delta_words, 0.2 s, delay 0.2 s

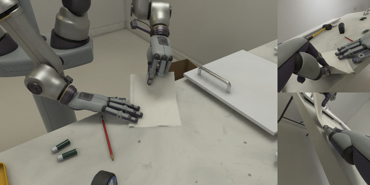R -119 532 549, 31 95 -7, 94 -31 -12, 34, tips 61 115 82, 34 159 105, 6 171 110, -22 162 105. L 24 424 635, -24 92 -32, -25 25 93, 0, tips 17 -42 138, 23 -55 138, 5 -36 95, -11 -27 73. Camera 1222, -2 60 80, 100 4 0

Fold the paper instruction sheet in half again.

R right 2 down 7 near 23 tipaway 1 tipleft 3 close 16t500500500i500499501m500487514r500500500 L right 8 up 18 near 50 tipaway 10 ccw 7 tipleft 2t500483494i499513495m500502495r500500498
